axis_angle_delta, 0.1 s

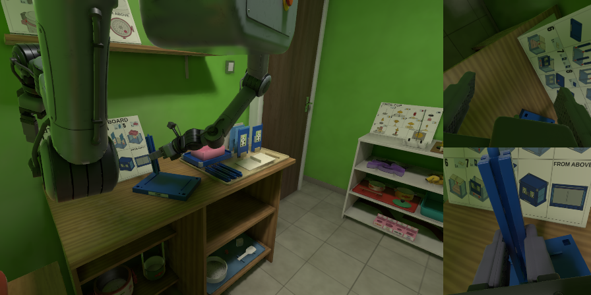R 457 -210 150, 88 18 -44, 19 -98 -1, 21. L 524 128 333, 49 -11 -86, 48 -80 37, 94. Base. Camera -233 418 500, 47 -82 -33, -86 -51 2

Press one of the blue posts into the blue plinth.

right position: 2.8 5.0 -0.6; rotation: 0.17 -0.92 0.34 8.8; gripper: 0.0
left position: 0.0 0.0 0.0
base: 0.0 0.0 0.0
